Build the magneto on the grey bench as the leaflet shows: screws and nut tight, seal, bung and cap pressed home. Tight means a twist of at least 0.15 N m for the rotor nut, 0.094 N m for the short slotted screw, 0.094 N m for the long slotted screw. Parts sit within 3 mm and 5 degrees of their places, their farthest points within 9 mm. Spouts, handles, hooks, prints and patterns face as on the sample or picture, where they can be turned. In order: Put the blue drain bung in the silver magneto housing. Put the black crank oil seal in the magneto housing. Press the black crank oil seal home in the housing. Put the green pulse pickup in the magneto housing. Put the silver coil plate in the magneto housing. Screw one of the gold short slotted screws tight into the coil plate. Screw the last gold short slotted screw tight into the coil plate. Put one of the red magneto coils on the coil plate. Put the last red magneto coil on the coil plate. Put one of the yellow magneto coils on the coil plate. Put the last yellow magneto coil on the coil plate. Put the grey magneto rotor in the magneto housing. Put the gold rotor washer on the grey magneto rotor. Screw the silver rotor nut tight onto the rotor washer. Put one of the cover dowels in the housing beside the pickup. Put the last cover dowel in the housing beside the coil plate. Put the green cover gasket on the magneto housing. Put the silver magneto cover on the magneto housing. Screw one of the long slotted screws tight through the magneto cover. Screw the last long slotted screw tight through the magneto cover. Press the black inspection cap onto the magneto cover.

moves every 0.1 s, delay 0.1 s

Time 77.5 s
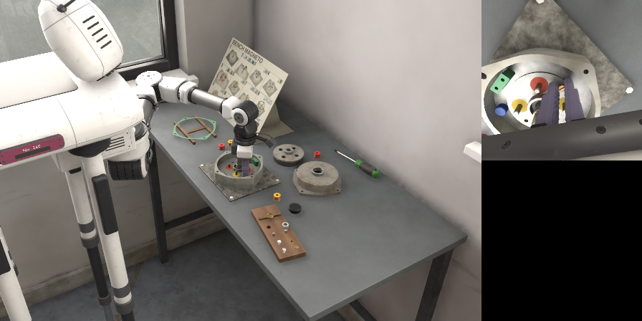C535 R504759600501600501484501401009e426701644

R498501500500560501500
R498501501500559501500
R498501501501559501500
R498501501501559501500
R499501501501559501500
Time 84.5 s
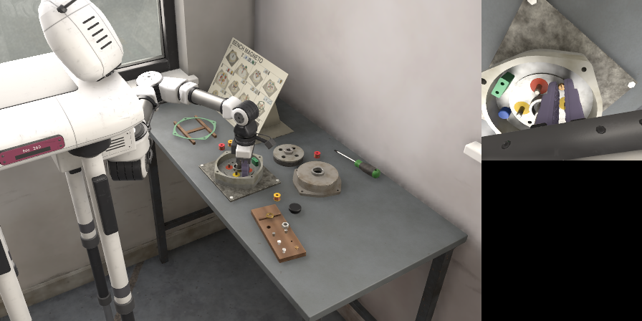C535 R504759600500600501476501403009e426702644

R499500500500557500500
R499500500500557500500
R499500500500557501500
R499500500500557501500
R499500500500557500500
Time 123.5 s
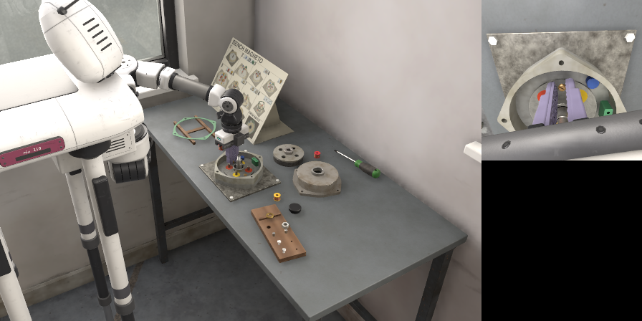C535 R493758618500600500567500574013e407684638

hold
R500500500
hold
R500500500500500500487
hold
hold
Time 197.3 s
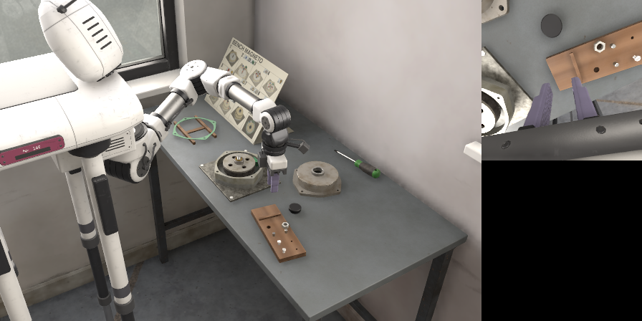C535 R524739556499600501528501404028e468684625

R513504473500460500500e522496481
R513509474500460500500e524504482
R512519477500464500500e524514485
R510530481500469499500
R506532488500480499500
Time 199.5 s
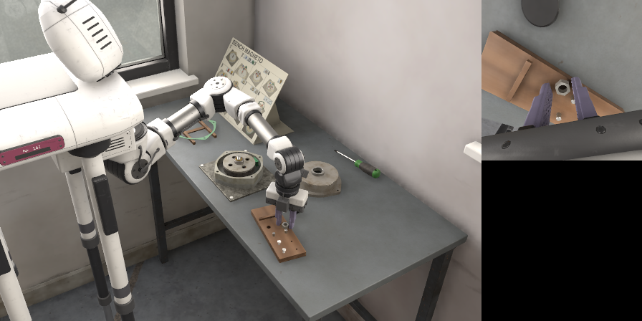C535 R533761540500600501592500461028e484692614

R500500500
hold
hold
hold
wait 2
R500493500
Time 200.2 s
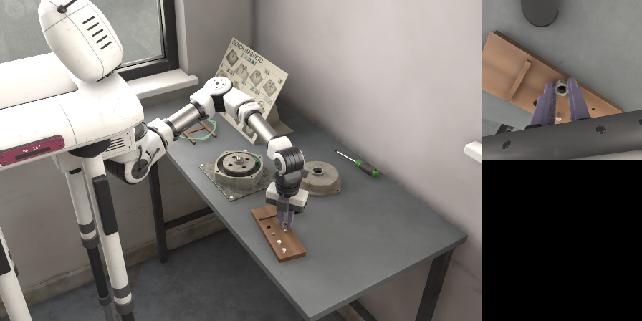C535 R533761540500600501592500461017e484693614

R500485500
R500471500
R499461502500499500500
R495456511500495500500
R490458522500490500500e477482513
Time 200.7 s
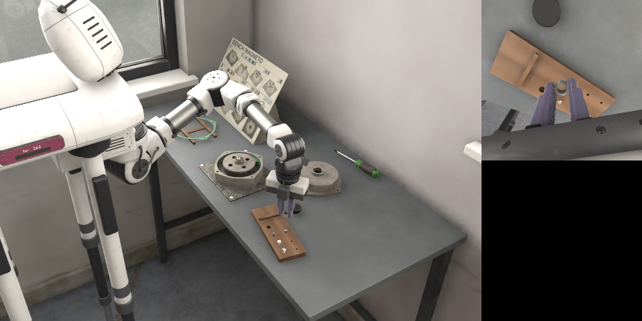C535 R533748541500600501592500462017e483687614

R483471534500485500500
R478485543500481501500e463502530
R475495547500479501500e461513533
R475499549500478501500e457512531
R475501549500478500500e452503526
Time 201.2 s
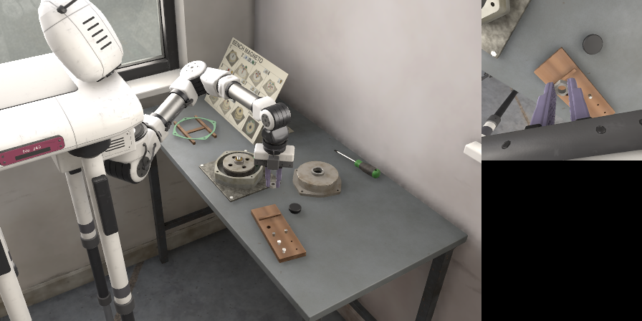C535 R523738561500600500600500491017e466685626

R474500549500478500500e450501522
R474500549501478500500
R475500549501478501500
R475500549500478501500
R476500547500479500500
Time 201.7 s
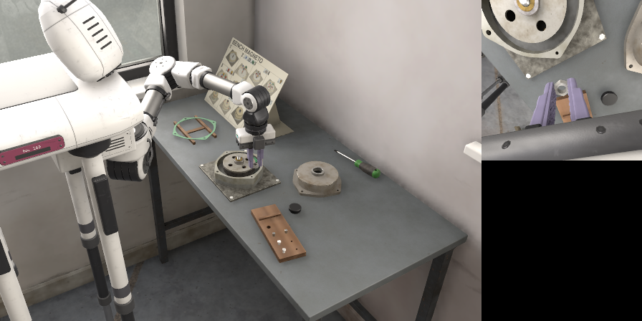C535 R510738586500600501595500531017e440685638

R478501543500481500500e456504506
R480503538500483500500e463506503
R484507532500486500500e470504501
R487511525501489500500e476497498
R492513516501493500500e486497498
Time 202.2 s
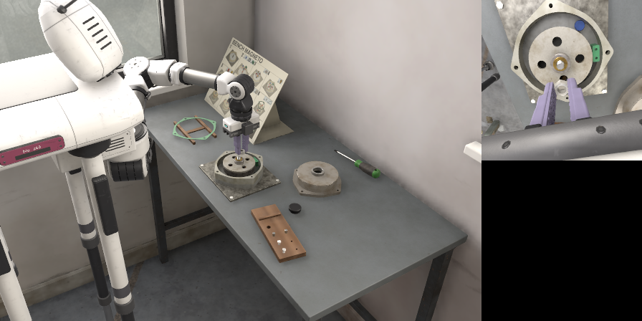C535 R500740606500600500581500558017e419687641

R496513508500496500500
R499509503
hold
hold
hold
R500500500500493500500
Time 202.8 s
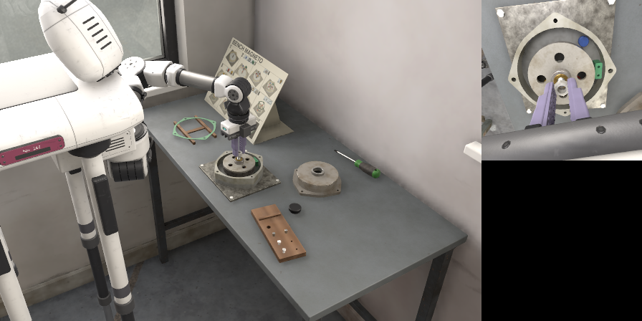C535 R498744609500600500578500562017e414687641

R500501500500486500500
R499501499500483500500
R499502499501485500500
R500504500500490500500
R500506500500496500500
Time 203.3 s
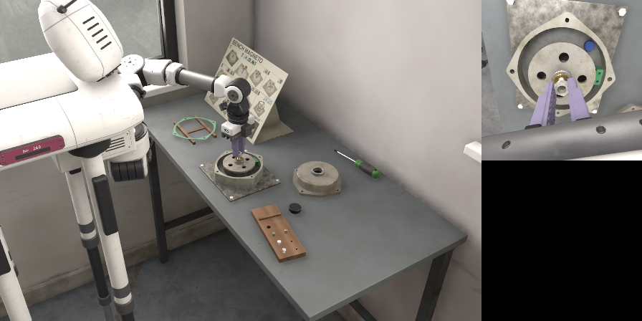C535 R498744609500600501564499577017e414685640

R500507500
R500506500
hold
R500503500
hold
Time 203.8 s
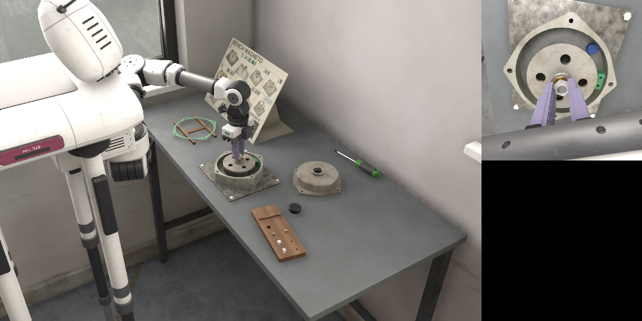C535 R498746609500600501561499579017e414685640

hold
R500503500500523500500
R500503500500546501500
R500503500500558501500e504523507
R500503499500560500500
R500503499500560500500
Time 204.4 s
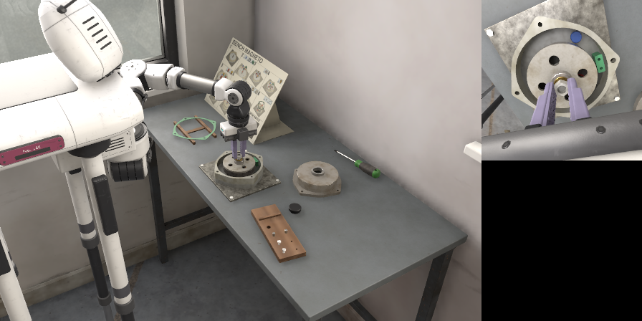C535 R498746609500600501595500530017e415690642

R500503499500560501500
R500503499500560501500
R500503499499560501500e505521504
R499503499499559501500
R499503499500559501500
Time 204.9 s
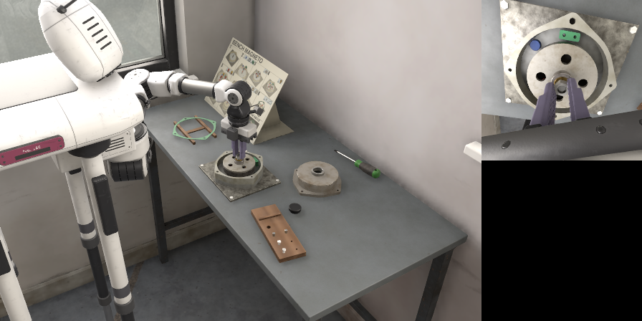C535 R498747609500600501574501433017e417699644

R499502499500560501500e500499500
R499502499500560501500
R499502499500559501500
R498502499500559501500e498499500
R498502499500560501500e499495499
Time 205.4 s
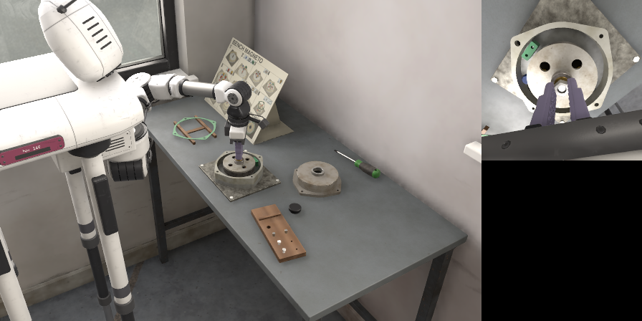C535 R499747609500600501480501402017e418703644

R498502500500560501500
R498502500500560501500e500501500
R498502500500559501500e499495499
R499502500500559501500
R499502500500559501500e502507501
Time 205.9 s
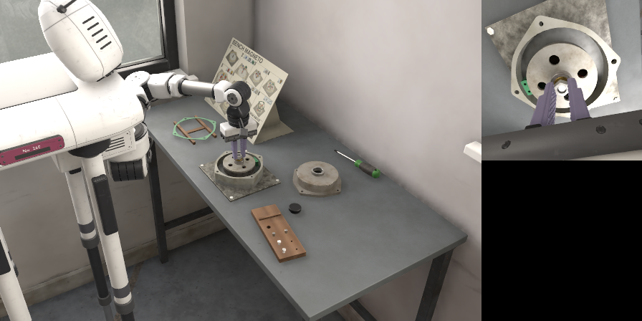C535 R498747609501600501405501468017e417702644

R499502501500560501500e499498500
R499501501501560501500
R499501501501559501500e501500500
R500501501500559501500e500494499
R500501501500559500500
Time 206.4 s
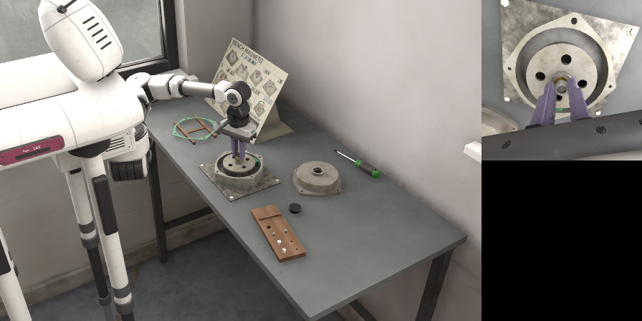C535 R498747609500600501424500565017e417703644

R500501501500559500500
R500501500500559500500
R500501500500556500500
R500501500500538500500
R500501500500518500510
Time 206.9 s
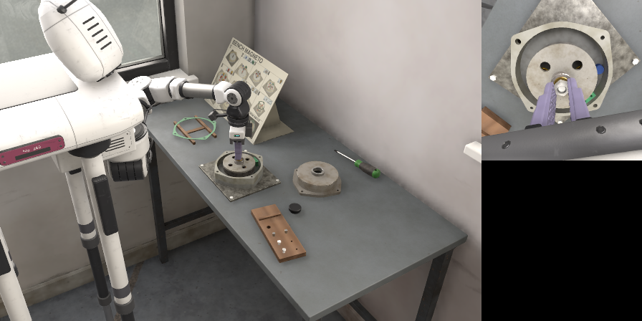C535 R498747609500600501514499599017e418706645

R500501500500505500507
hold
hold
hold
hold
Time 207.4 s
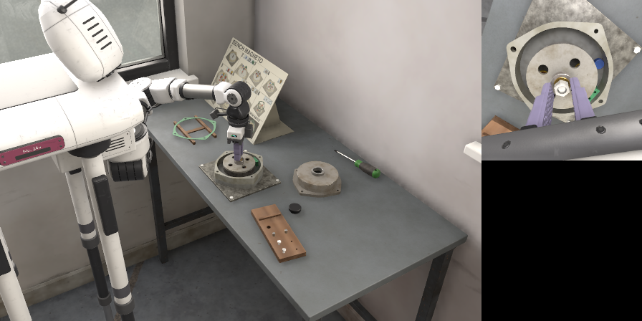C535 R498747609500600500522499598024e418708645

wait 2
R501500500500478500500
R501500500500456500500
R500500500500445500500
R500500500500444500500
R500500500500443500500
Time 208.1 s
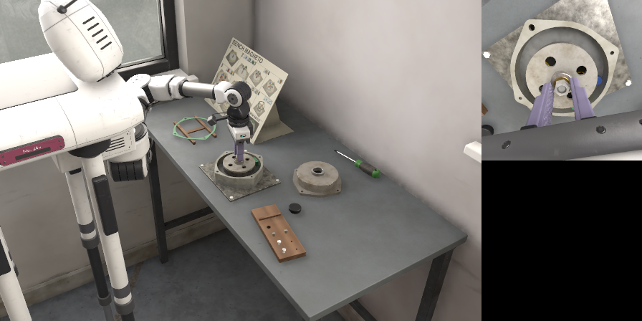C535 R498747609500600501464499593024e417704644

R500500500500443500500
R500499500500443500500e497479496
R500499500500444500500
R500500500500444500500
R500501500500444500500
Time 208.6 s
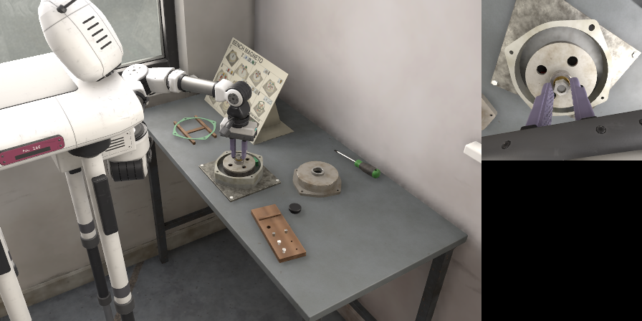C535 R498747609499600501402499520024e416695643

R500500500500443500500
R500500500500443499500
R500499500500443499500
R500500500500444500500e498496499
R500500500500444500500e500500500
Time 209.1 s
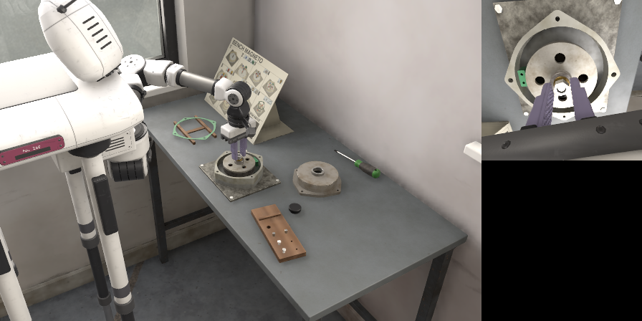C535 R498747609500600501431500428024e414685640

R500500501500444500500e500497499
R500500501500443500500e500500500
R500500500500443500500
R500500500500444500500e501504501
R500500500501444500500e500502501
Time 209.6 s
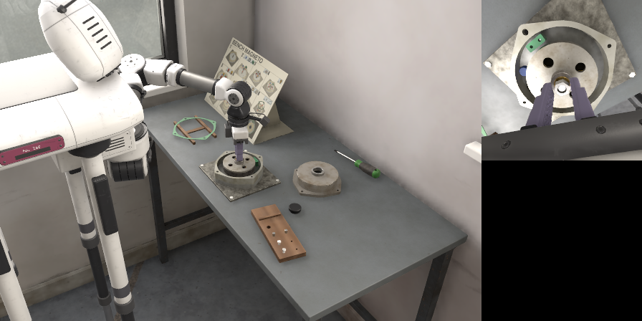C535 R498747609499600500523500403024e414685640

R500500500501444500500e500497499
R500500500500443500500e500500500
R500500500500443499500
R500500500500443499500e500504501
R500500500500444500500e501501500
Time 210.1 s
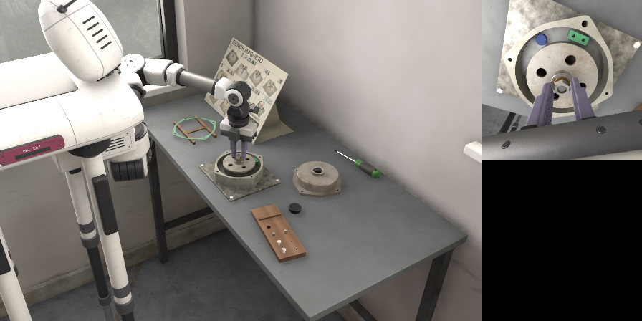C535 R498747609500600501594500467024e414684640

R501500500500447500500e501502501
R500500500500464500500e501504501
R500500499500483500500e501509503
hold
R500500500
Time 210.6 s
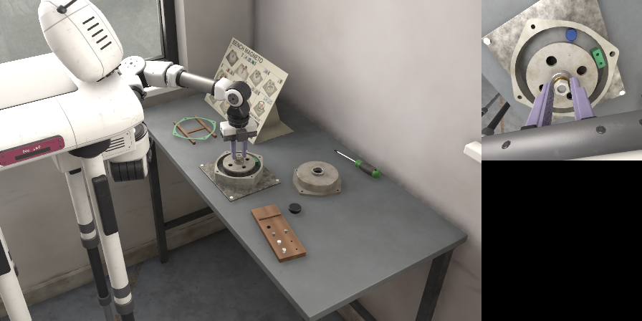C535 R498747609500600501595500530024e414687641

hold
R500500501500500500475
hold
R500500500
hold
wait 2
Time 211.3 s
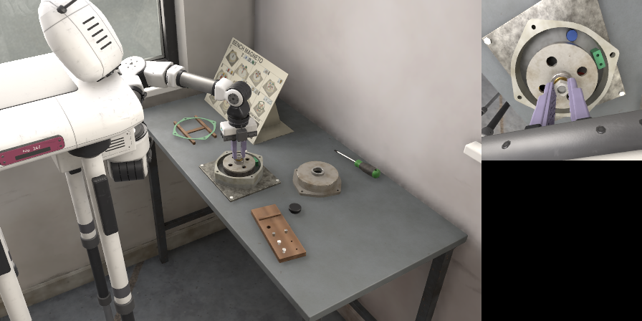C535 R498747609500600501595500530017e415687641

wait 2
R500500500500522500500
R500500499500545500500
R500500499500556500500
R500500499500556500500e503522506
R500500499500556500500
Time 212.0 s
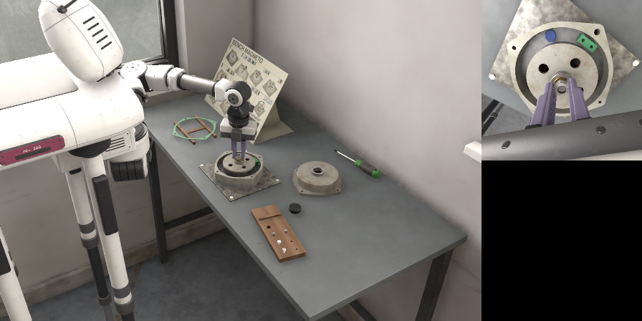C535 R498747609500600501596500471017e415691642

R500500499500557501500
R500500499500557501500
R499500499500557500500
R499500499500557500500
R499500500500557501500e501501500
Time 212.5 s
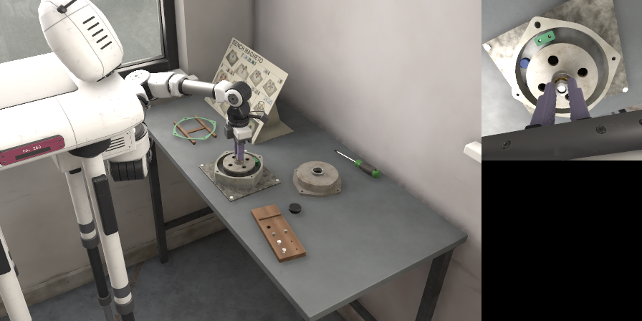C535 R498747609500600501527501404017e417700644

R499500500500556501500e499498500
R499500500500556501500
R499500500500557501500e502507501
R499500500500557501500e501495499
R499500500500556501500
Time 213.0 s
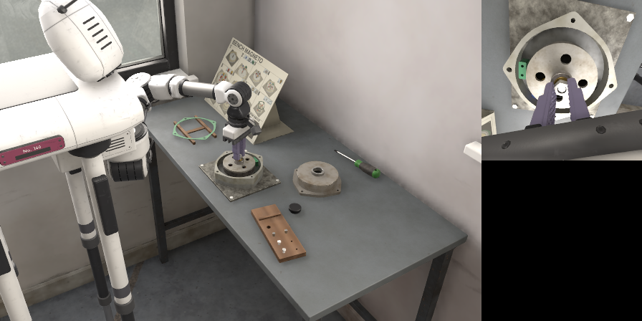C535 R498747609500600501433501426017e417703644

R499500500500556501500
R500500500500557501500e500498500
R500500501500557501500e500493499
R500500501500556501500
R500500501500556501500e501499500
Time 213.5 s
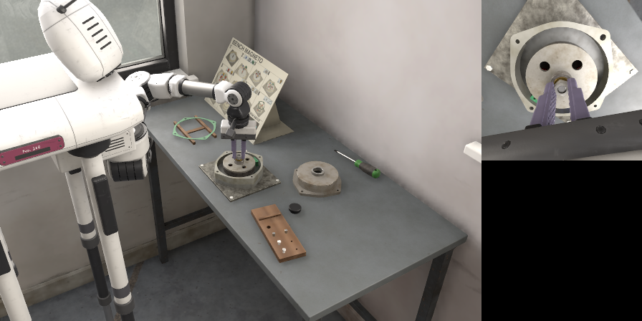C535 R498747609500600501401500516017e417702644

R500500501500557500500e499495499
R500500500500557500500
R500500500500557500500
R501500500500556500500e499497500
R501500500500556500500e499492499
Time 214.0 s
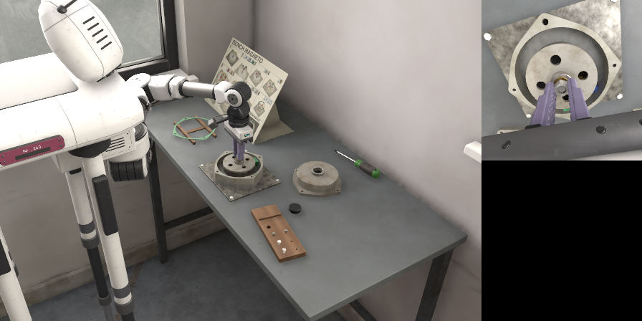C535 R498747609500600501460499592017e417704644

R501500500500553500500
R501500500500536500500
R501500500500517500510
R501500500500505500507
hold
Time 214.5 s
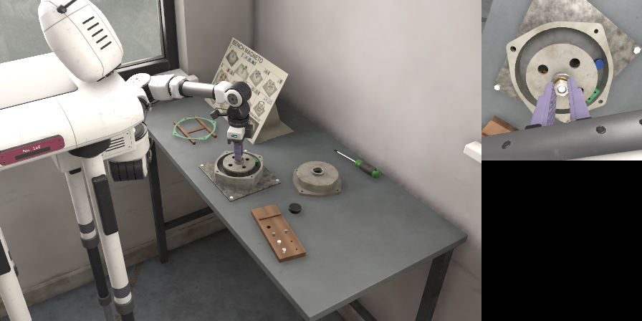C535 R498747609500600501522499598017e417703644

hold
hold
hold
hold
hold
R499500500500478500500
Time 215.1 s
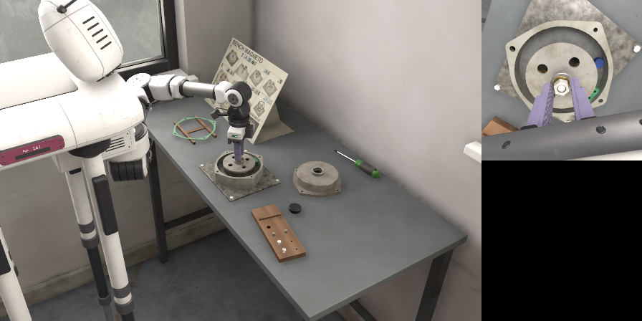C535 R498747609500600501522499597024e418704644

R499500500500456500500
R499500500500444500500
R500500500500443500500
R500500500500443500500
R500500500500444500500
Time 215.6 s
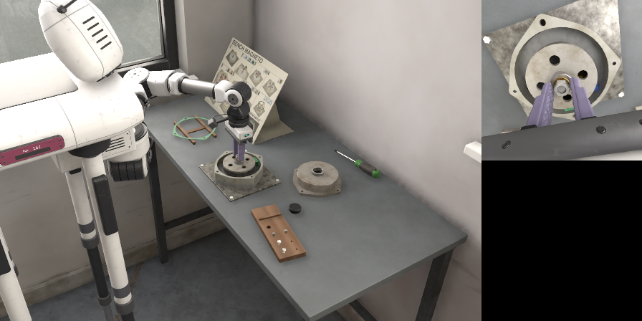C535 R498747609500600501446499584024e416698644

R500500500500444500500
R500500500500444499500
R500500500500443499500
R500500500500443500500
R500500500500443500500
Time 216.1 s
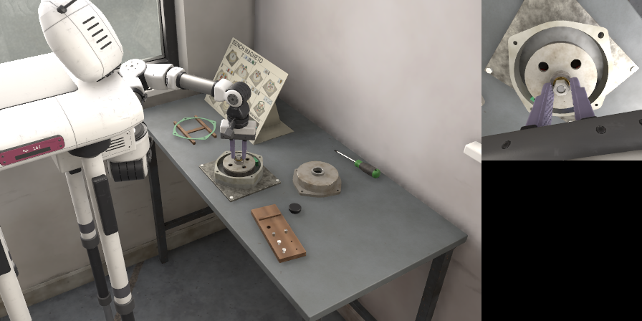C535 R498747609500600501400500500024e415690642

R500500501500444500500e499493498
R500500500500444500500e499497499
R500500500500444500500e500502501
R500500500500443500500e501501500
R500499500500443499500
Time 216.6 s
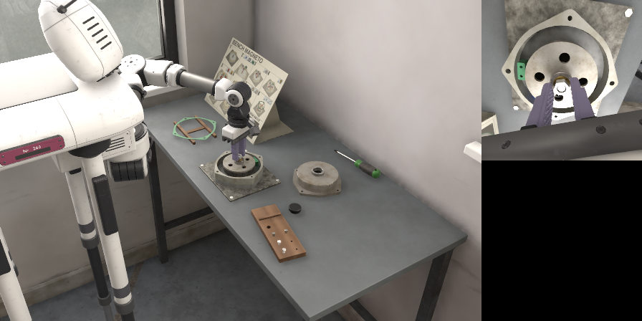C535 R498747609499600501446500416024e414685640

R500500500500443500500e500501500
R500500500500444500500e500501500
R500500500500444500500e502504501
R500500500501444500500e500501501
R500500500501444500500
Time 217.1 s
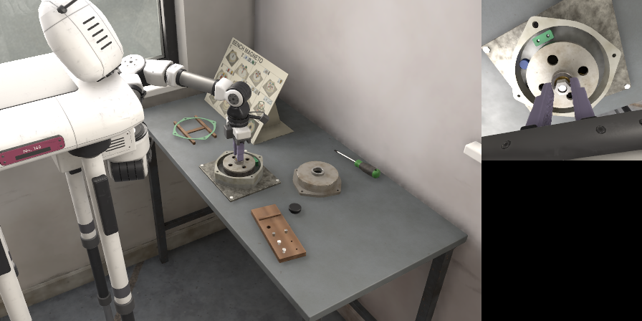C535 R498747609500600500542501409024e414685640

R500500500500443500500e500500500
R500499500500443500500e499500500
R500500500500444499500e500504501
R500500500500444500500e500501500
R500500500500447500500
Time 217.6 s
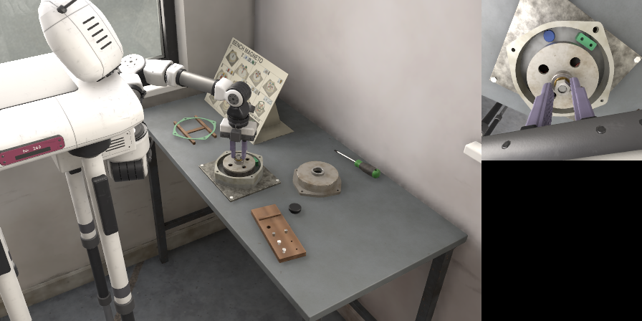C535 R498747609500600501599500486024e414685640

R500500500500464500500
R500500500500483500500
R500500500500495500500
hold
R500500500
